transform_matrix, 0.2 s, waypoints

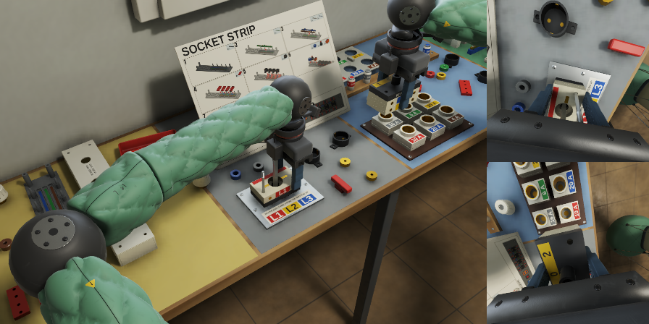R 768 -338 158, 0 0 -100, -100 -9 0, 56. L 774 -68 38, 0 0 -100, -100 -9 0, 56. Camera 148 323 747, 68 -31 -67, -46 -89 -5
right matrix: 0.092 -0.996 0.001 0.768 -0.996 -0.092 -0.001 -0.338 0.001 0.000 -1.000 0.158; gripper: 0.056
left matrix: 0.092 -0.996 0.000 0.774 -0.996 -0.092 0.002 -0.068 -0.002 0.000 -1.000 0.038; gripper: 0.056

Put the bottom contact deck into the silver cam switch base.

right matrix: 0.092 -0.996 0.000 0.768 -0.996 -0.092 0.000 -0.338 0.001 0.000 -1.000 0.159; gripper: 0.046
left matrix: 0.092 -0.996 -0.001 0.774 -0.996 -0.092 0.003 -0.068 -0.003 0.000 -1.000 0.038; gripper: 0.073
